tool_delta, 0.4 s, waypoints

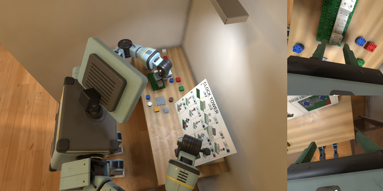R 164 912 176, 0 100 0, 13 0 -99, 110. L 94 1041 709, -4 98 17, 94 -3 35, 46. Base. Camera 1116, -2 87 50, 100 3 0

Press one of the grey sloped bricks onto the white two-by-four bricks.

R500500500 L431486487503493444500 B500500500
